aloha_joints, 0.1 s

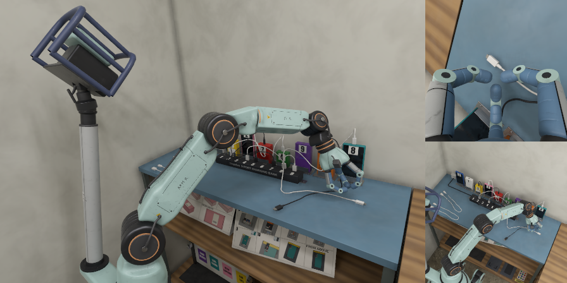R joints 30 29 64 -25 64 -106, 519 -410 42, -4 -53 -85, 4 85 -53, 15, tips 0 -15 133, 13 8 133, -14 8 133. Torso joints 69. Base. Camera -294 -567 527, 69 64 -34, 65 -75 -11
[0.516, 0.512, 1.112, -0.436, 1.112, -1.853, 0.11, 0.000, -0.015, 0.133, 0.013, 0.008, 0.133, -0.014, 0.008, 0.133, 0.069, 0.000, 0.000, 0.000]

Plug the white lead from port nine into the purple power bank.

[0.532, 0.543, 1.105, -0.438, 1.092, -1.842, 0.11, 0.000, -0.016, 0.132, 0.014, 0.008, 0.132, -0.014, 0.008, 0.132, 0.069, 0.000, 0.000, 0.000]
